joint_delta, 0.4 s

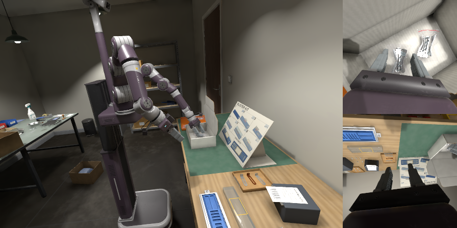R joints 61 17 34 107 -105 -38 36, 350 -440 275, 60 16 -79, -25 97 0, 44. L joints -9 52 74 26 91 15 63, 543 49 30, 42 -33 -85, -63 -78 0, 62. Torso joints 890. Base. Camera 332 -1122 618, 0 95 -32, 99 -3 -11

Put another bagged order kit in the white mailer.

L502490503507498501501500 B500500500
